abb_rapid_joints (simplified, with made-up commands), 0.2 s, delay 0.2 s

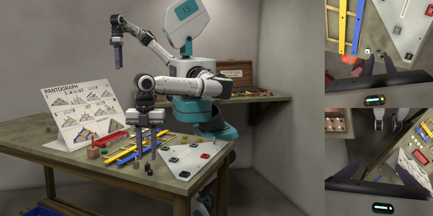R joints 136 22 -103 75 -50 107 -119, 439 -121 322, 0 0 -100, 12 99 0, 128. L joints 127 91 -118 81 -92 98 -116, 355 619 58, -1 0 -100, -96 28 1, 35. Torso joints 200. Base. Camera 432 1551 435, -14 -97 -22, -99 15 -2
T_ROB_R: MoveAbsJ [136.0,22.2,-102.7,74.7,-50.4,106.6,-119.3], v10, fine, tool0;
T_ROB_R: g_MoveTo 128.0;
T_ROB_L: MoveAbsJ [126.5,90.7,-118.4,81.2,-91.6,98.4,-115.7], v10, fine, tool0;
T_ROB_L: g_MoveTo 34.6;
Set_torso [200.5];
Set_base [0.0,0.0,0.0];

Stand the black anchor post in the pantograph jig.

T_ROB_L: MoveAbsJ [124.3,91.9,-119.3,82.8,-91.9,94.5,-115.1], v150, fine, tool0;
Set_base [-0.2,0.0,0.0];
